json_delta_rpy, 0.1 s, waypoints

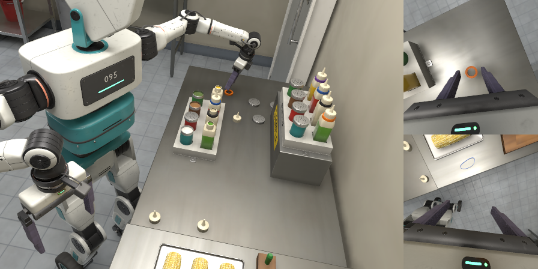R 360 -344 1058, 0 0 -100, 0 -100 0, 128. L 181 710 896, -25 -7 -97, -22 98 -1, 64. Base. Camera 828 -559 1780, -39 64 -66, 80 59 11

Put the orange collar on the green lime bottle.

{"right": {"position": {"x": 0.2, "y": 0.0, "z": -0.3}}, "left": {"position": {"x": -0.7, "y": 0.7, "z": -8.0}, "rotation": {"roll": 0.4, "pitch": -0.4, "yaw": 0.1}}}
